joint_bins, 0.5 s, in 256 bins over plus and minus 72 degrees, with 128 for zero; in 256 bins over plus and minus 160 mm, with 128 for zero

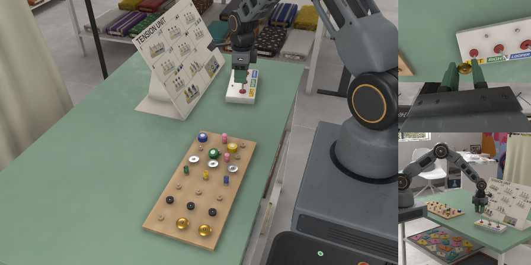R joints 39 45 90 1 45 -52, 457 -317 102, 0 1 -100, 21 -98 -1, 28. Torso joints 496. Base. Camera 153 664 701, 33 -70 -63, -92 -40 -4

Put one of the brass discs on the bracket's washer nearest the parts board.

131 133 122 128 129 125 63 128 128 128 128
